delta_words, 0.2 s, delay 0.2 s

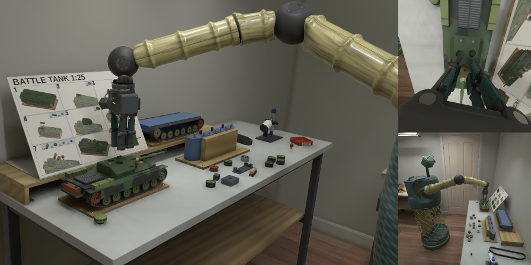R -199 352 1122, 1 100 0, -65 0 76, 21. Camera 512, 2 26 96, 100 -7 0

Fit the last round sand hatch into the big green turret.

R left 29 down 17 near 12 tipaway 0 close 3
